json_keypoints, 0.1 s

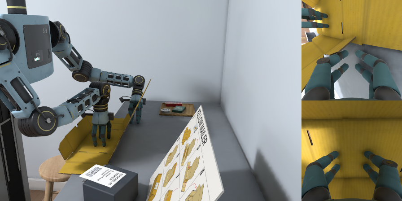R 308 80 17, 0 0 -100, 5 100 0, 58, tips 19 -38 131, 19 36 131, -19 37 131, -19 -38 131. L 423 291 31, -4 -73 -68, 4 68 -73, 15, tips 19 16 131, 19 -15 131, -19 -16 131, -19 16 131. Base. Camera 563 -949 501, -4 96 -28, 100 5 0
{"right": {"points": [307.7, 80.0, 137.0, 305.6, 41.1, 17.0, 309.8, 119.2, 17.1], "thumb": [18.6, -38.1, 130.9], "index": [18.6, 36.3, 131.0], "middle": [-18.6, 36.8, 131.0], "ring": [-18.6, -38.0, 130.8]}, "left": {"points": [427.3, 378.8, 112.9, 423.3, 303.5, 17.9, 422.1, 279.4, 43.6], "thumb": [18.6, 16.0, 130.9], "index": [18.6, -15.4, 131.0], "middle": [-18.6, -15.6, 130.9], "ring": [-18.6, 16.0, 130.8]}, "base": [0.0, 0.0, 0.000]}

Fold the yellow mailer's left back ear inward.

{"right": {"points": [307.3, 80.3, 130.1, 305.1, 37.6, 10.3, 309.2, 121.7, 9.9], "thumb": [18.6, -38.0, 131.4], "index": [18.6, 43.3, 132.0], "middle": [-18.6, 41.7, 131.9], "ring": [-18.6, -37.6, 131.4]}, "left": {"points": [392.3, 368.7, 113.8, 388.1, 293.2, 18.8, 386.9, 268.5, 45.4], "thumb": [18.7, 16.2, 131.2], "index": [18.6, -15.8, 131.2], "middle": [-18.6, -15.9, 131.0], "ring": [-18.6, 16.3, 130.9]}, "base": [-0.1, 0.0, 0.000]}
